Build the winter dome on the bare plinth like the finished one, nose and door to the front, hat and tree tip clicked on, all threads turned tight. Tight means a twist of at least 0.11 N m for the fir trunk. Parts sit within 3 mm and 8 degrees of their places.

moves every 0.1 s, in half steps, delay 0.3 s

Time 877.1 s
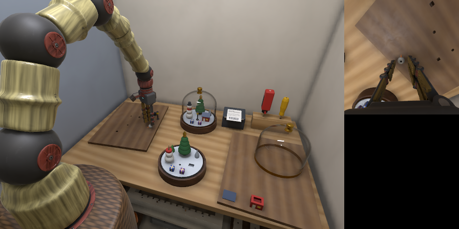C533 R464650470500600500438500579039e444505400

R503514497
R505530496
R503536497
R502526499
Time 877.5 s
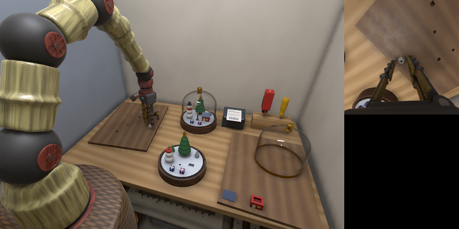C533 R464650470500600500438500579039e444505400

R501514497
hold
R500500496500500500481
hold
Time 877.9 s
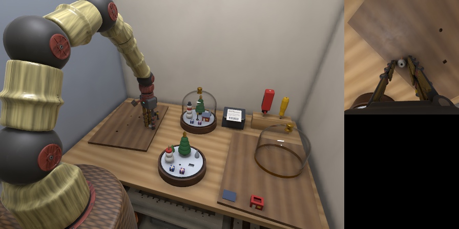C533 R465657470500600500438500579039e445510402

hold
hold
hold
hold
hold
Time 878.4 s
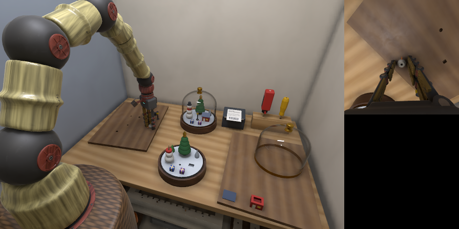C533 R465657470500600500438500579039e445510402

hold
hold
R503498497500500500496
hold
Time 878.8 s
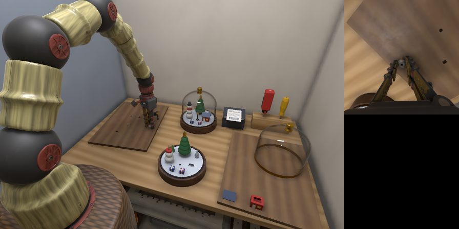C533 R465657470500600500438500579023e445510402

R501498497
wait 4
R501484497500500500490
R502466495
R508440483
R513424466
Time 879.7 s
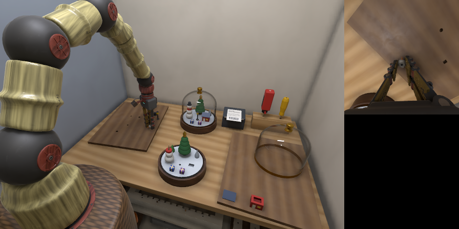C533 R465657470500600500438500579023e445510402

R521422444500492500500
R529432428498484501500
R532444415498478501500
R535454412498474501500
